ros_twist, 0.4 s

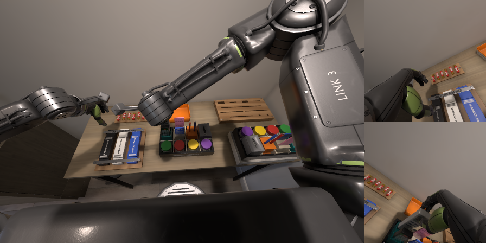R 414 60 232, 17 0 -99, 99 -1 17, 13, tips 15 31 124, 24 59 125, 6 60 125, -10 43 56, -22 42 51. L 423 313 201, 0 0 -100, -97 -25 0, 57, tips 15 -10 124, 24 -83 126, 7 -83 125, -10 -41 66, -22 -39 60. Base. Head -3 56. Camera 94 -2 621, 56 -4 -83, -6 -100 0

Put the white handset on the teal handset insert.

right_twist: {linear: {x: 0.003, y: -0.001, z: -0.009}, angular: {x: -0.03, y: 0.01, z: -0.11}}
right_gripper: {position: 0.000}
right_thumb: {thumb_x: 0.000, thumb_y: 0.000, thumb_z: 0.000}
right_index: {index_x: 0.000, index_y: 0.000, index_z: 0.000}
right_middle: {middle_x: 0.000, middle_y: 0.000, middle_z: 0.000}
right_ring: {ring_x: 0.000, ring_y: 0.000, ring_z: 0.000}
right_little: {little_x: 0.000, little_y: 0.000, little_z: 0.000}
left_twist: {linear: {x: 0.000, y: 0.000, z: 0.000}, angular: {x: 0.00, y: 0.00, z: 0.00}}
left_gripper: {position: 0.057}
left_thumb: {thumb_x: 0.000, thumb_y: 0.000, thumb_z: 0.000}
left_index: {index_x: 0.000, index_y: 0.000, index_z: 0.000}
left_middle: {middle_x: 0.000, middle_y: 0.000, middle_z: 0.000}
left_ring: {ring_x: 0.000, ring_y: 0.000, ring_z: 0.000}
left_little: {little_x: 0.000, little_y: 0.000, little_z: 0.000}
cmd_vel: {linear: {x: 0.000, y: 0.000}, angular: {z: 0.000}}
head: {pan: 0.00, tilt: 0.00}
